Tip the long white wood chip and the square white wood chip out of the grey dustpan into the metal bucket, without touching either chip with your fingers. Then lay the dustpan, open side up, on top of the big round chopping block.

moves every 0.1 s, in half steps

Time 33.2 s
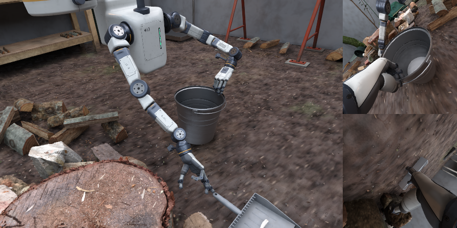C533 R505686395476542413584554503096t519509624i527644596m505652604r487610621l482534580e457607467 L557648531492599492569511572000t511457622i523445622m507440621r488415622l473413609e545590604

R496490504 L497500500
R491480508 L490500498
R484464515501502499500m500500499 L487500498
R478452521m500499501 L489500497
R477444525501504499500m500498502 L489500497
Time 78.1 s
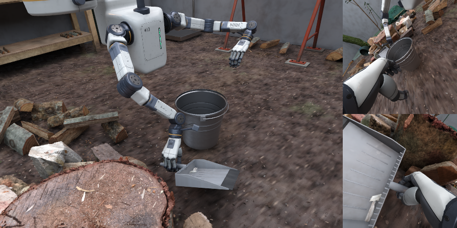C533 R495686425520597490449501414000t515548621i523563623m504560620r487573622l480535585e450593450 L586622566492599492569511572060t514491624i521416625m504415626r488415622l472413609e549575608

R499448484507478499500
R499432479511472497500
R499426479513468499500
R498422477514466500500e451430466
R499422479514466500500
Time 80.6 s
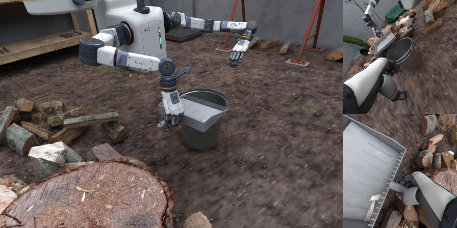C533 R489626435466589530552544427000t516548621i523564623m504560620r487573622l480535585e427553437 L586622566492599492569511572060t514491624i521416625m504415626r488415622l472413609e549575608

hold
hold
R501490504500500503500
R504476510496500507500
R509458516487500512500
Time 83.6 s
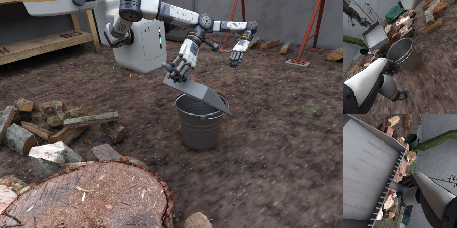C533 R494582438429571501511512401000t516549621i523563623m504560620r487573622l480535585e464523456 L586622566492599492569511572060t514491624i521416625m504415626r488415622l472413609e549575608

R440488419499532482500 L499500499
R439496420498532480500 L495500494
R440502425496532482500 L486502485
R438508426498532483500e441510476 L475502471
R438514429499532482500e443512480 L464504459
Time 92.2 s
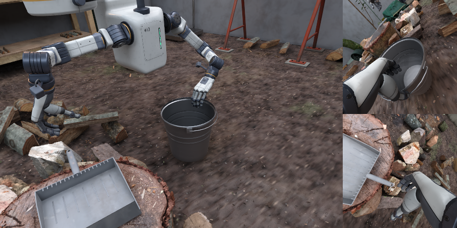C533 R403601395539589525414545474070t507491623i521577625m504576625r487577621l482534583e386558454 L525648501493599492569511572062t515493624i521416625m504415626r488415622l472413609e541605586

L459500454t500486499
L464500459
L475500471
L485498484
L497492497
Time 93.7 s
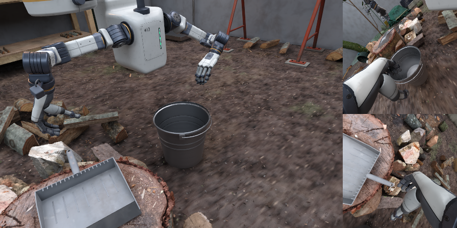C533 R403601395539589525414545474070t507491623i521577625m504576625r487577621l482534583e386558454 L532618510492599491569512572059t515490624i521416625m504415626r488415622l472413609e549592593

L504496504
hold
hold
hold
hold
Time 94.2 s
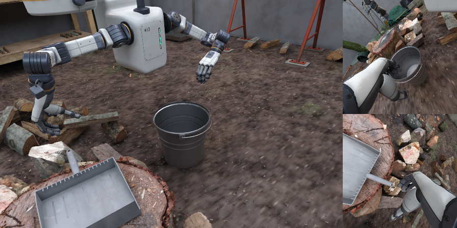C533 R403601395539589525414545474070t507491623i521577625m504576625r487577621l482534583e386558454 L533618511492599491569512572059t515490624i521416625m504415626r488415622l472413609e549592593

hold
hold
hold
hold
hold
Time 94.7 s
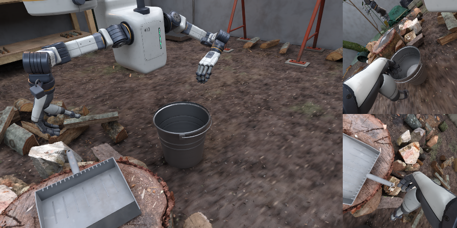C533 R403601395539589525414545474070t507491623i521577625m504576625r487577621l482534583e386558454 L533618511492599491569512572059t515490624i521416625m504415626r488415622l472413609e549592593

done
